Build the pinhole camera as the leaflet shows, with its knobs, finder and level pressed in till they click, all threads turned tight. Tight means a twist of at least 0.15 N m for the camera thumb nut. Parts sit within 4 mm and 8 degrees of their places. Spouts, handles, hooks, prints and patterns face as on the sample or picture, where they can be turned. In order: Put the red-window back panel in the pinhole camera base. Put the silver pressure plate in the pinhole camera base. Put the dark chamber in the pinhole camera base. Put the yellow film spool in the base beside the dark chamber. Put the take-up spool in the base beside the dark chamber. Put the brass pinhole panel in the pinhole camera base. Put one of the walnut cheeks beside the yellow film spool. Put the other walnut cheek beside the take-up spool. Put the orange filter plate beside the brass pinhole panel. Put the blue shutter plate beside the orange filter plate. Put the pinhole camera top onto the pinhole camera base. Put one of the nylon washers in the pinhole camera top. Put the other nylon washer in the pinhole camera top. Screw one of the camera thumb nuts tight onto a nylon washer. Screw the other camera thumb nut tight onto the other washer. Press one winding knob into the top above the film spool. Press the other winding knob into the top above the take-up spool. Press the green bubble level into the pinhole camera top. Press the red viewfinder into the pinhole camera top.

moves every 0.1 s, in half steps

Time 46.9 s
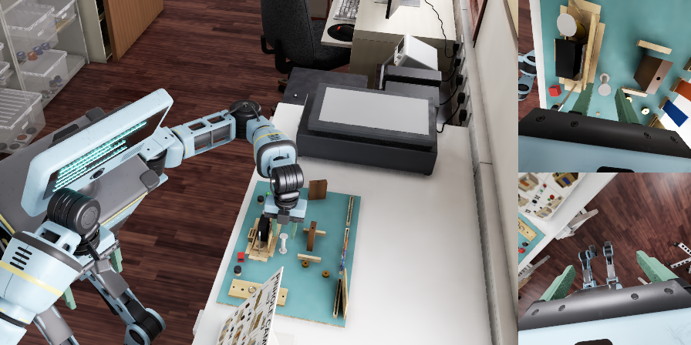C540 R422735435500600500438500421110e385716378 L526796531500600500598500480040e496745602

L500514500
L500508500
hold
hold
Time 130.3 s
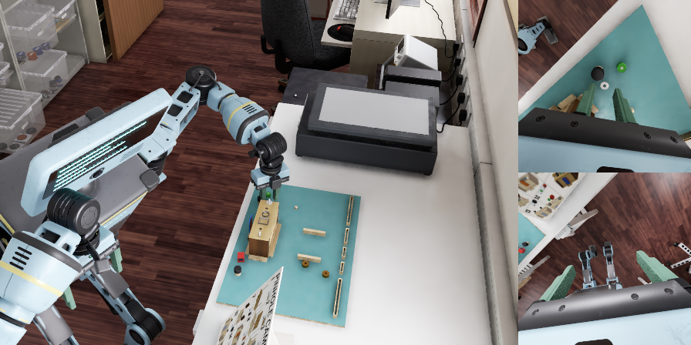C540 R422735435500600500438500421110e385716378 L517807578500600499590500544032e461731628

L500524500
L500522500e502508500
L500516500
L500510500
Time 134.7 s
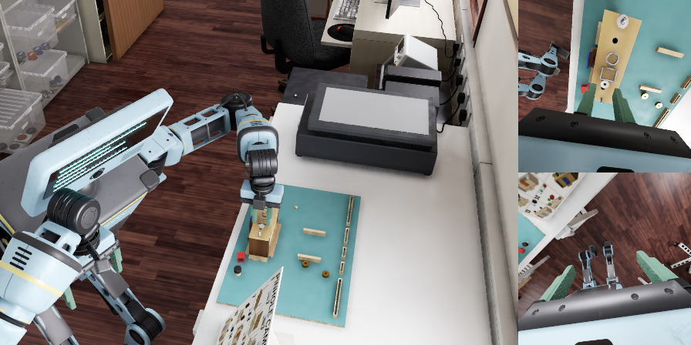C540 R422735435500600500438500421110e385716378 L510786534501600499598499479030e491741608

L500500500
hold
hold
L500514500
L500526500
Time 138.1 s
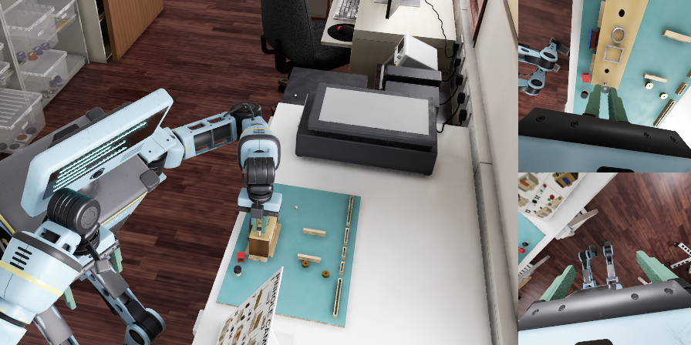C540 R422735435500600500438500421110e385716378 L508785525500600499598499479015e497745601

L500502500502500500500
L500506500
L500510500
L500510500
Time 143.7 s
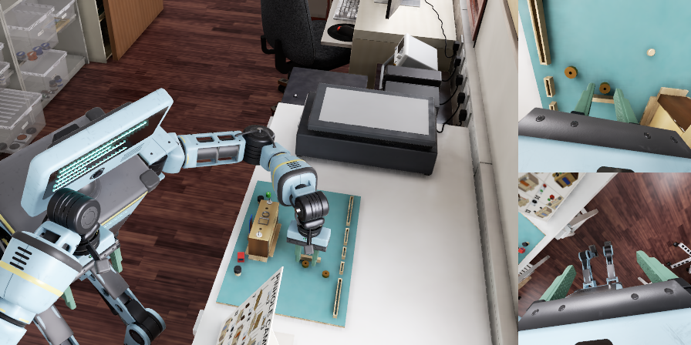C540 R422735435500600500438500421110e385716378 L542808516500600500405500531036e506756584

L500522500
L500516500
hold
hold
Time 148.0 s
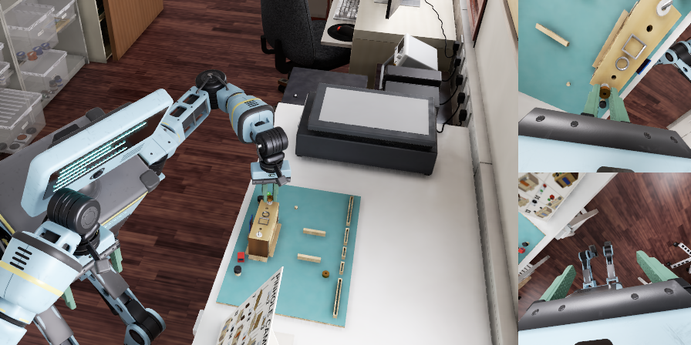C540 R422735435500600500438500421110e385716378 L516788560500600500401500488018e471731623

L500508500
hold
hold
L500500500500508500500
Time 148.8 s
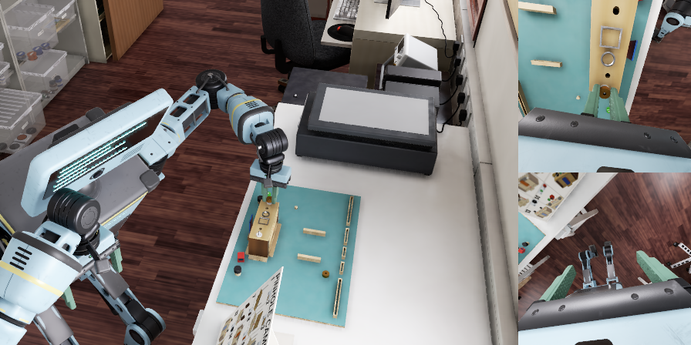C540 R422735435500600500438500421110e385716378 L516789560500600500406500534018e471732623

L500500498500616500500
L500500498500616500500
L500500500500616500500
L500500500500616500500e500504500
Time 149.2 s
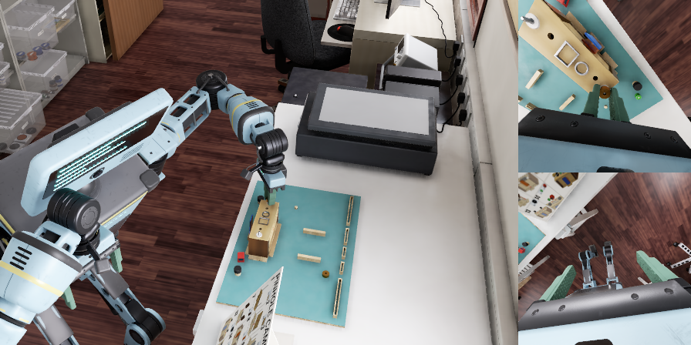C540 R422735435500600500438500421110e385716378 L516789560500600500475500597018e471732623

L500500500500616500500
L502500498500616500500
L500500498500616500500e502508500
L500500498500616500500
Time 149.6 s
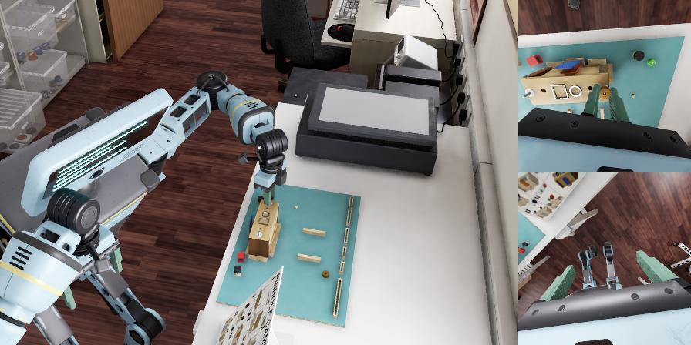C540 R422735435500600500438500421110e385716378 L516789560500600500558500581018e471733623

L500500500500616500500
L500500500500616500500
L500500498500616500500
L500500498500616500500e504506496
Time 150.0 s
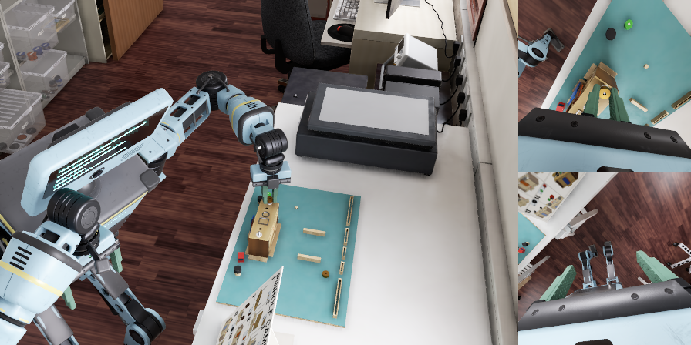C540 R422735435500600500438500421110e385716378 L516789560501600500600499508018e471732623

L500500498500616500500
L500500500500616500500
L500500500500616500500
L500500500500616500500e502506498
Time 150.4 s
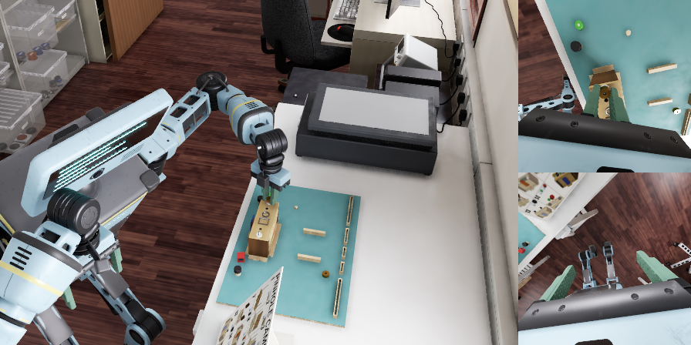C540 R422735435500600500438500421110e385716378 L516789560501600500571499429018e471733623

L500500500500616500500
L500500500502616500500
L500500500502616500500
L500500500500616502500
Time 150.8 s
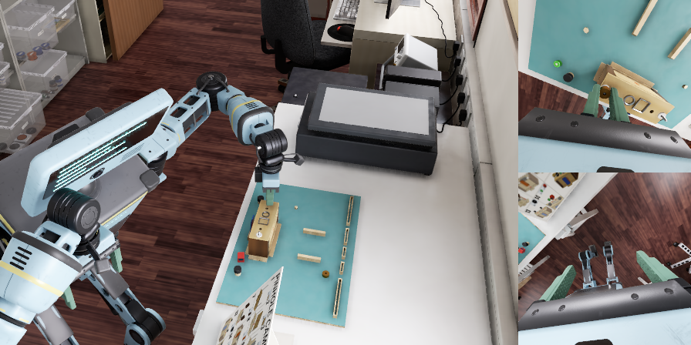C540 R422735435500600500438500421110e385716378 L516789560501600500491500400018e471733623

L500500500500616502500e500506502
L500500500500608500500
L500500500500568500500
L500500500500526500500
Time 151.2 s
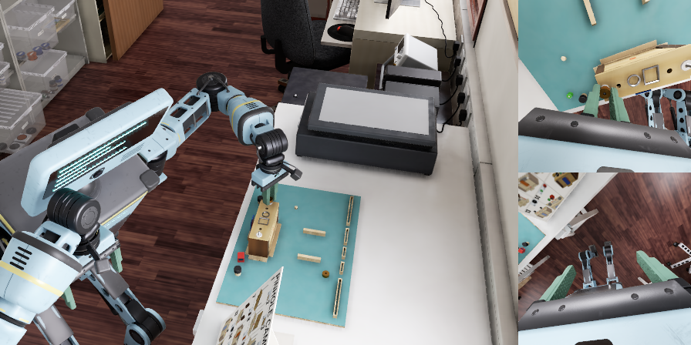C540 R422735435500600500438500421110e385716378 L516789560500600500428500431018e471734623

hold
hold
L500500500500500500510
L500500500500500500508
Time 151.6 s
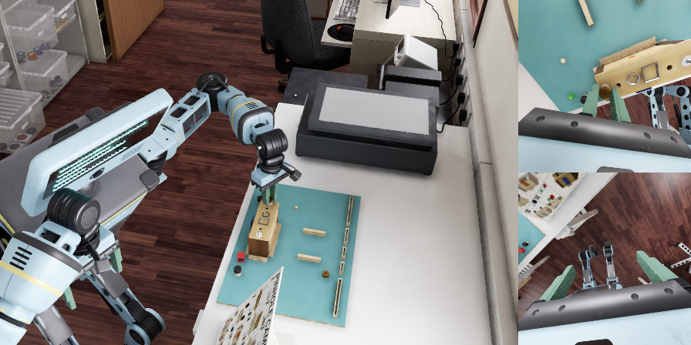C540 R422735435500600500438500421110e385716378 L516789560500600500426500433027e471734623

L500500500500492500500
L500500500500452500500
L500500500500412500500
L500500500500394500500e502504498
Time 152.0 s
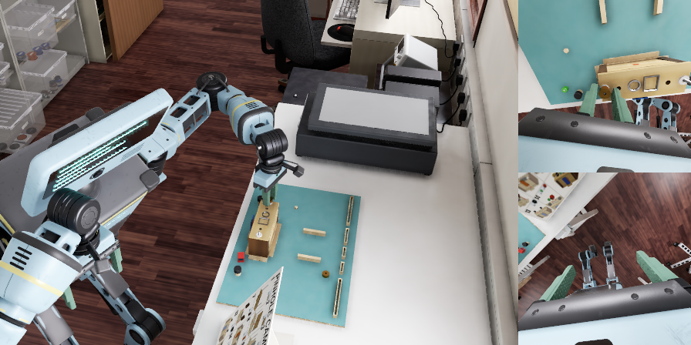C540 R422735435500600500438500421110e385716378 L516789560500600500453500412026e471733623

L500500500500390500500
L500500500500388500500
L500500500500388500500
L500500500500388500500
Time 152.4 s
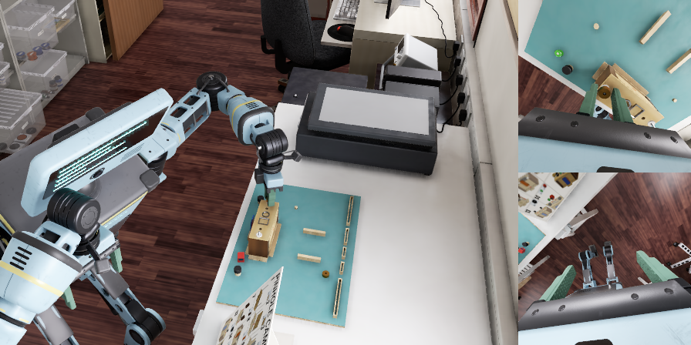C540 R422735435500600500438500421110e385716378 L516789560500600500533500406026e471733623

L500500500500388500500e502504498
L500500500500390500500
L500500500500390500500
L500500500500388500500
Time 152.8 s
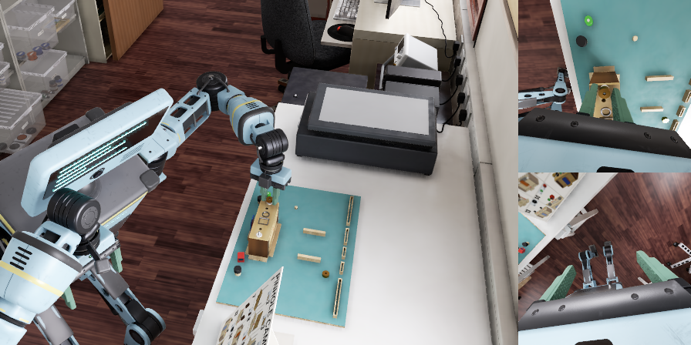C540 R422735435500600500438500421110e385716378 L516789560500600500592500462026e471733623

L500500500500388498500e498502502
L500500500500390500500
L500500500500390500500
L500502500500388500500
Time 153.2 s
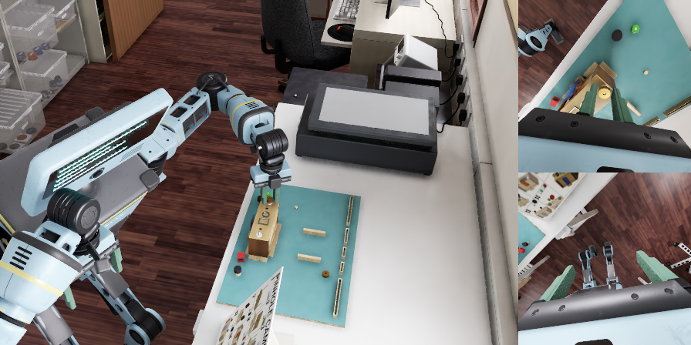C540 R422735435500600500438500421110e385716378 L516789560500600500591500542026e471733623

L500500500500388500500e500502500
L500500500500388500500
L500500500500388500500
L500500500500388500500
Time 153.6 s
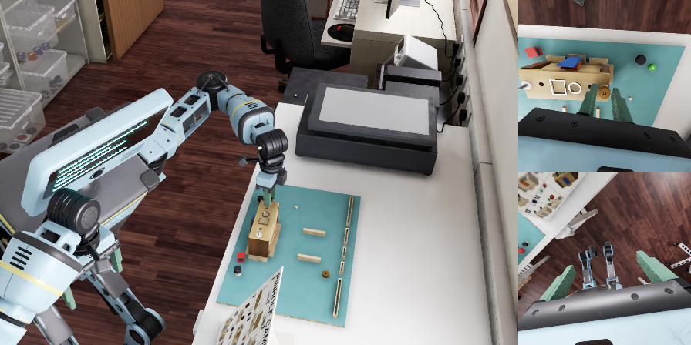C540 R422735435500600500438500421110e385716378 L516789560500600500529500596026e471732623

L500500500502390500500e502504500
L500500500502390500500
L500500500500388498500
L500500500500388498500
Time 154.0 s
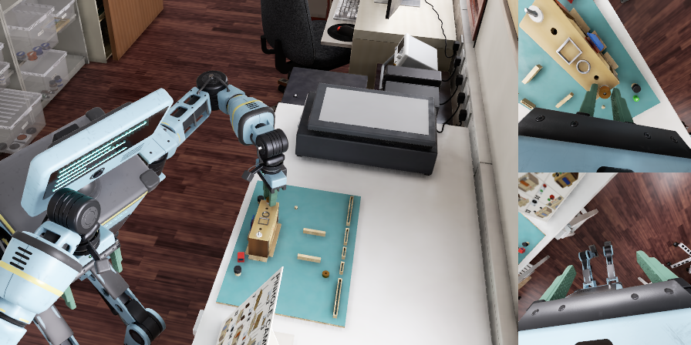C540 R422735435500600500438500421110e385716378 L516789560500600500448500586026e471732623

L500500500500390500500
L500500500500390500500e502502498
L500500500500388500500
L500500498500388500500
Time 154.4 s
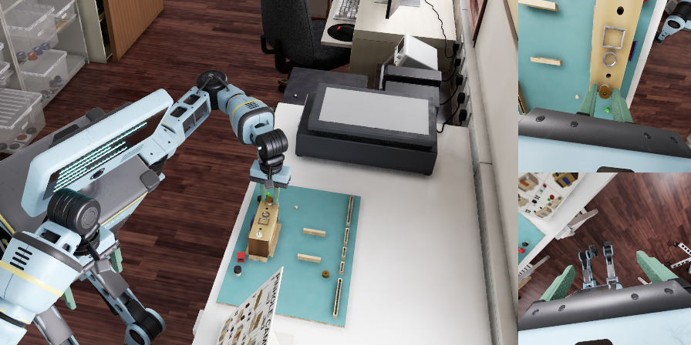C540 R422735435500600500438500421110e385716378 L516789560500600500402500520026e471732623

L500500500500396500500e502502498
L500500500500436500500
L500500500500478500500
L500500500500496500500
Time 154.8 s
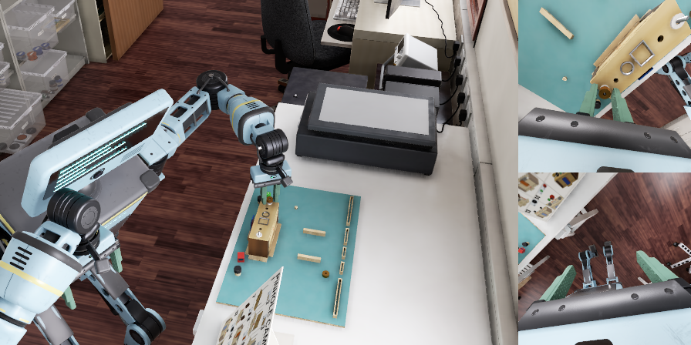C540 R422735435500600500438500421110e385716378 L516789560500600500405500470026e471732623

hold
hold
L500500500500500500474
hold
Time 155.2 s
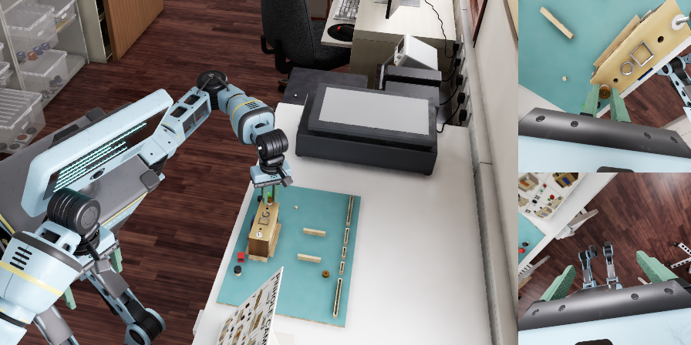C540 R422735435500600500438500421110e385716378 L516789560500600500405500470019e471732623

hold
hold
L500500500500508500500
L500500500500548500500
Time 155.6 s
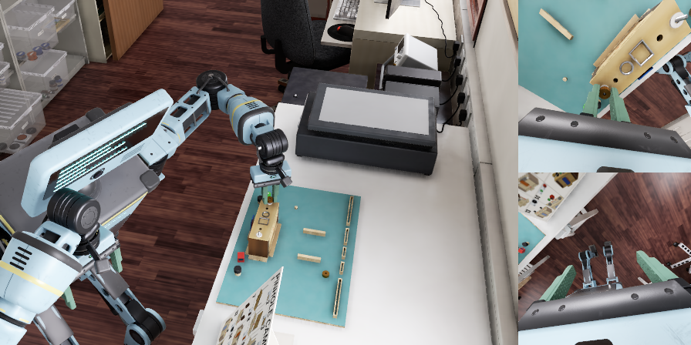C540 R422735435500600500438500421110e385716378 L516789560500600500403501476019e471732623

L500500500500588500500
L500500500500608500500
L500500500500612500500e502506498
L500500500500610500500
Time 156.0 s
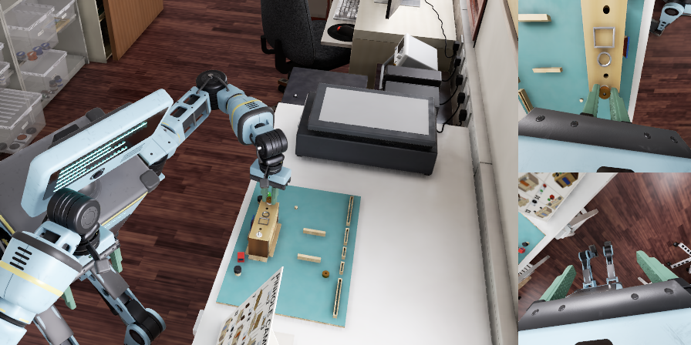C540 R422735435500600500438500421110e385716378 L516789560501600500415500553019e471732623

L500500500500610500500
L500500500500612500500
L500500500500612500500e502504498
L502500500500612500500
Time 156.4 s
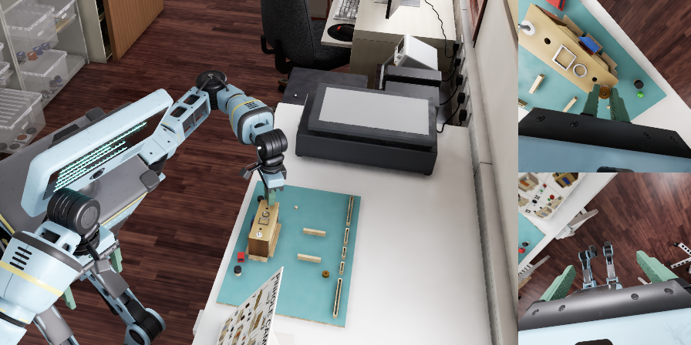C540 R422735435500600500438500421110e385716378 L516789560501600500482500598019e471732623

L502500500500612500500
L500500500500612500500
L500500500500612500500e502504498
L500500500502612500500
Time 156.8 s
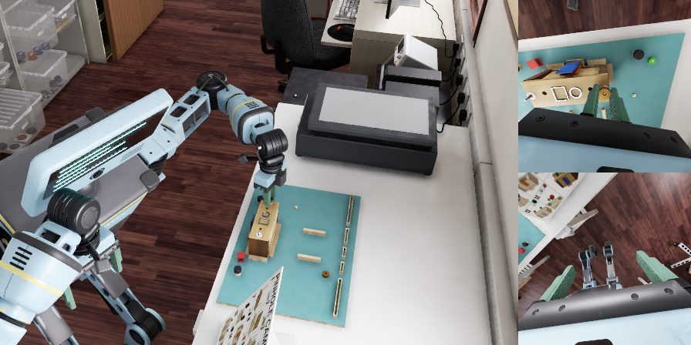C540 R422735435500600500438500421110e385716378 L516789560500600500561500579019e471732623

L500500500500612500500
L500500498500612500500e502506500
L500500498500610500500
L500500498500612500500
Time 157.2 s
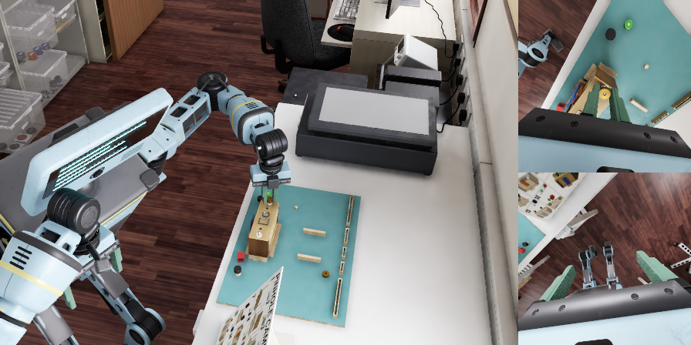C540 R422735435500600500438500421110e385716378 L516789560501600500600499508019e471733623

L500500500500612500500
L500500498500610500500e502504498
L500500498500612500500
L500500498500612502500
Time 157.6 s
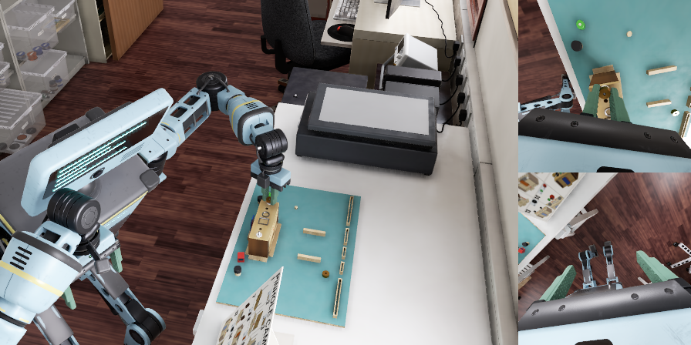C540 R422735435500600500438500421110e385716378 L516789560501600500573500431019e471733623

L500500498500612502500
L500500498500612500500e502504498
L500500500500612500500
L500500500500612500500
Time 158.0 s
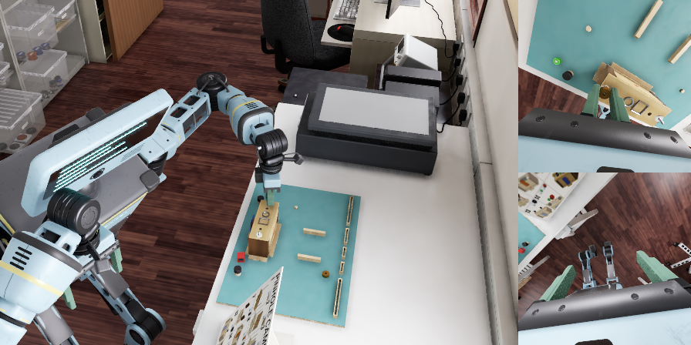C540 R422735435500600500438500421110e385716378 L516790560501600500498500400019e471733623

L500500500500610500500e502506498
L500500500502610500500
L500500500502604500500
L500500500502566500500
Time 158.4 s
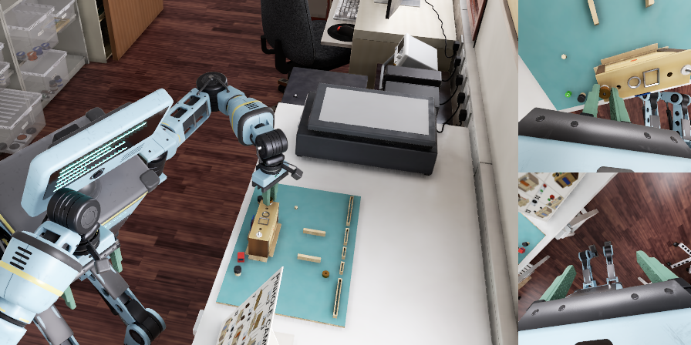C540 R422735435500600500438500421110e385716378 L516790560501600500429500430019e471734623

hold
L500500500500504500500
hold
hold
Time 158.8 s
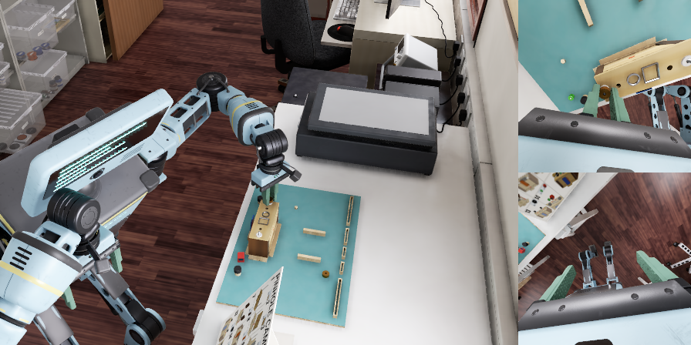C540 R422735435500600500438500421110e385716378 L516790560501600500426500433019e471733623

L500500500500500500510
L500500500500500500506
L500500500500492500500
L500500500500452500500
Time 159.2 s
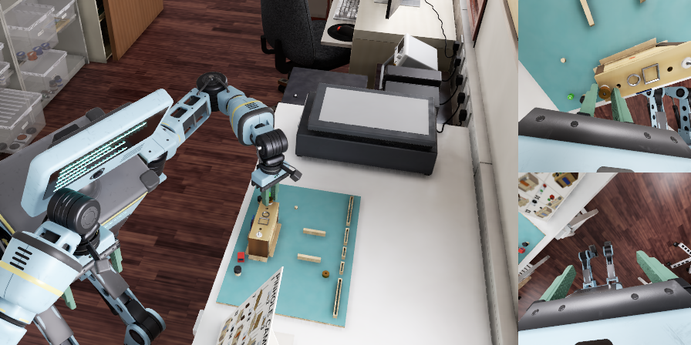C540 R422735435500600500438500421110e385716378 L516790560501600500431500428025e471733623

L500500500500412500500
L500500500500394500500e502504498
L500500500500390500500
L500500500500388500500
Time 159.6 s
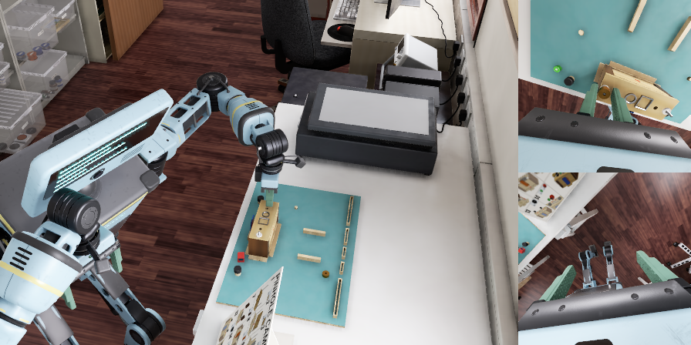C540 R422735435500600500438500421110e385716378 L516790560500600500502500400025e472734623

L500500500500388500500
L500500500500388500500e502502498
L500500500500388500500
L500500500500390498500
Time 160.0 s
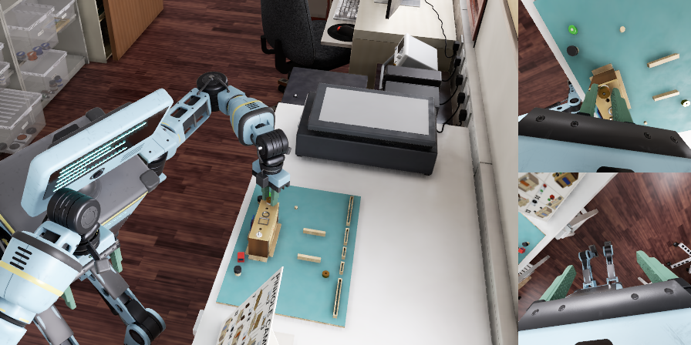C540 R422735435500600500438500421110e385716378 L516790560500600500576500435025e472733623

L500500500500390498500
L500500500500388500500e502502498
L500500500500388500500
L500500500500388500500
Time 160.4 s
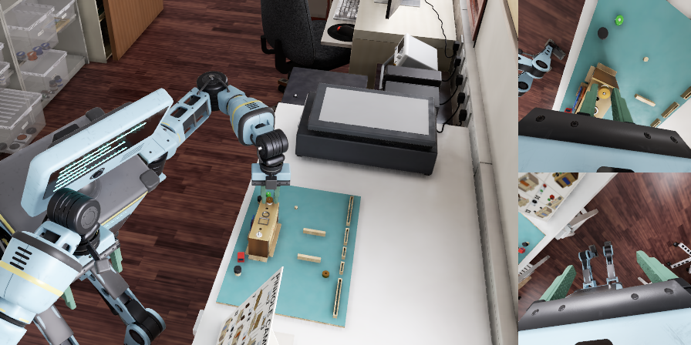C540 R422735435500600500438500421110e385716378 L516790560500600500599500513025e472733623

L500500500500388500500
L500500500500390500500e500500500
L500500500500390498500
L500500500500388498500e500504500
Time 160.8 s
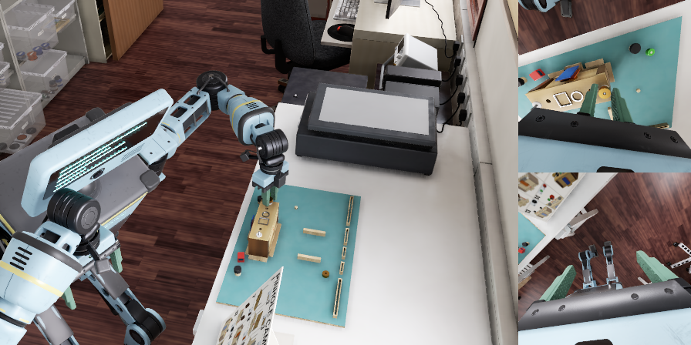C540 R422735435500600500438500421110e385716378 L516790560501600500557499582025e471732623

L500500500500388500500
L500500500500388500500
L500500500500390500500
L500500500500390500500e500502500
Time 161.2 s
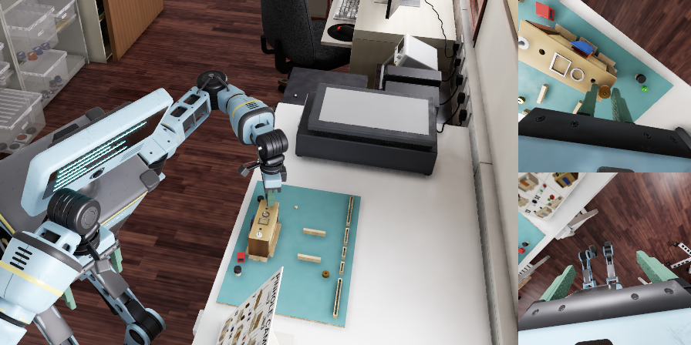C540 R422735435500600500438500421110e385716378 L516790560500600500478500598025e471732623

L500500500500388500500
L500500500500388500500
L500500500500388500500
L500500500500388500500e502502498
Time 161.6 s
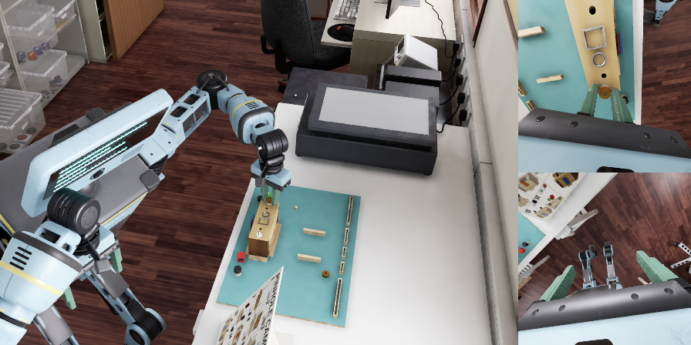C540 R422735435500600500438500421110e385716378 L516790560500600500413500549025e471732623

L500500500500388500500
L500500500500390500500
L498500500502398500500
L500500500502436500500
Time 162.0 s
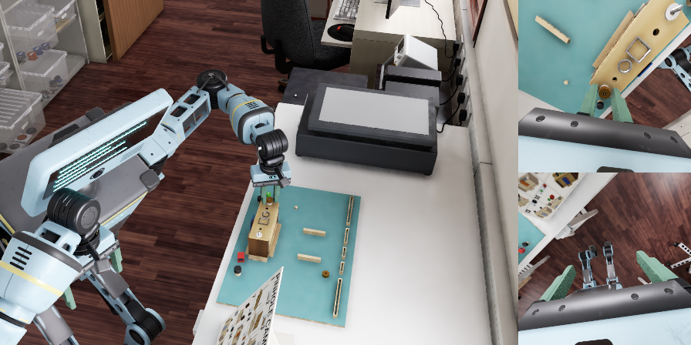C540 R422735435500600500438500421110e385716378 L516790560500600501403500475025e471731623

L500500500500476500500
hold
hold
L500500500500500500475
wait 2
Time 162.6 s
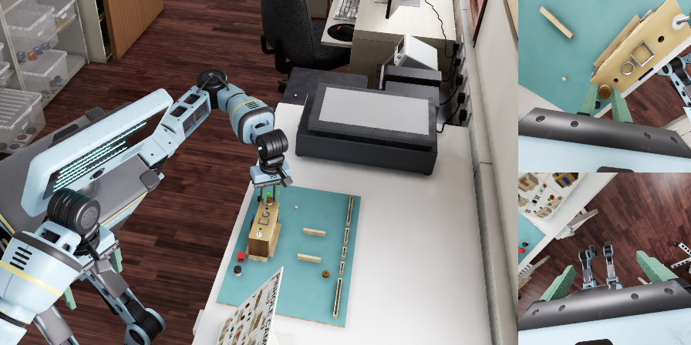C540 R422735435500600500438500421110e385716378 L516790560500600500405500470025e471731623

hold
hold
hold
L500500500500508500500
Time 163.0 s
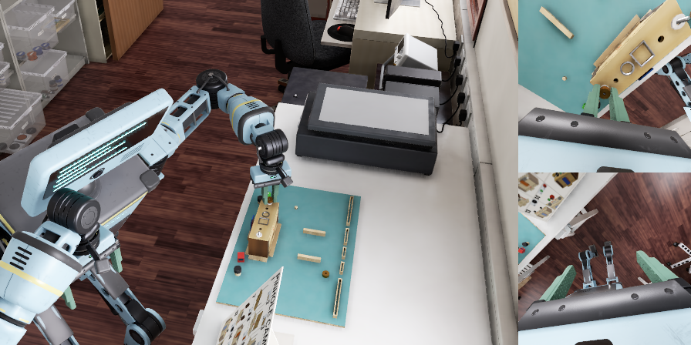C540 R422735435500600500438500421110e385716378 L516790560500600500404500471018e471731623

L500500500500548500500e500510502
L500500500500588500500
L500500500500606500500
L500500500500610500500
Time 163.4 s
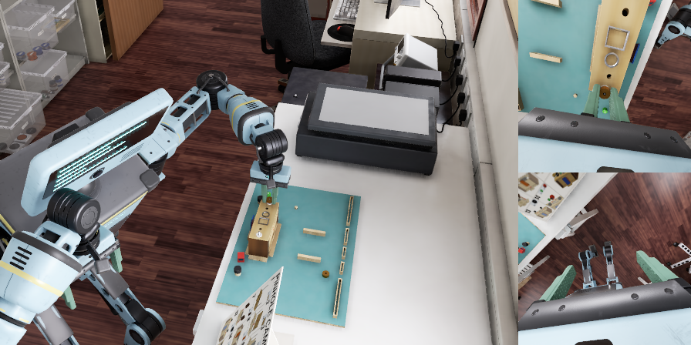C540 R422735435500600500438500421110e385716378 L516790560501600500406500534018e471732623

L500500500500612500500
L500500500500612500500e500506500
L500500500500612500500
L500500500500612502500
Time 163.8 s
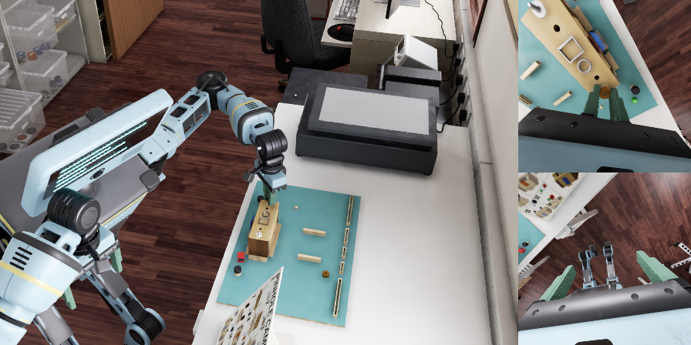C540 R422735435500600500438500421110e385716378 L516790560501600500462500593018e471732623

L500500500500612502500
L500500500500610500500
L500500500500612500500e502504498
L500500500500612500500
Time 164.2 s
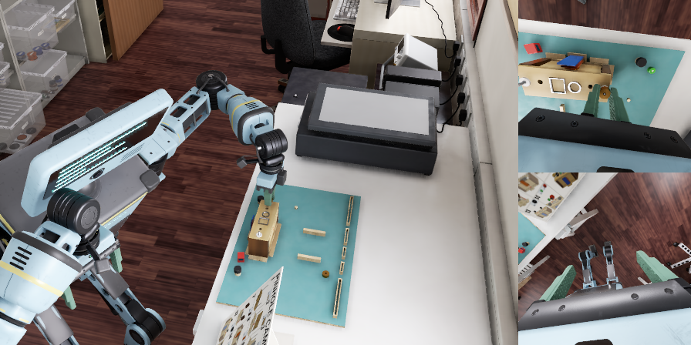C540 R422735435500600500438500421110e385716378 L516790560501600500543500590018e471732623

L500500500500612500500
L500500500500610500500e502504498
L500500500500610500500
L500500498500612500500
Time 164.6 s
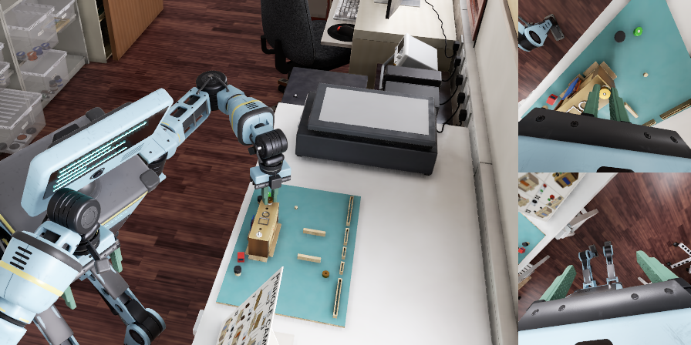C540 R422735435500600500438500421110e385716378 L516790560501600500596499529018e471733623

L500500498500612500500
L500500500500612500500e502506498
L500500500500612500500
L500500500502610500500
